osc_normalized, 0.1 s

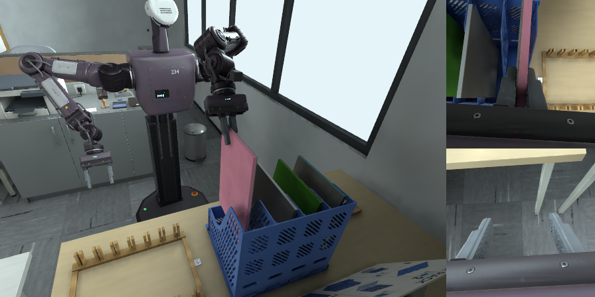R 326 -363 96, 64 -4 -77, -6 -100 0, 70. L 718 1 419, 61 -11 -79, -16 -99 2, 10. Base. Camera 1183 -281 728, -74 41 -53, 46 89 4

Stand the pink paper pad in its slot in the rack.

[0.000, 0.000, 0.000, 0.000, 0.000, 0.000, -0.27, 0.006, -0.004, 0.001, -0.001, -0.009, -0.002, 1.00, 0.000, 0.000, 0.000]
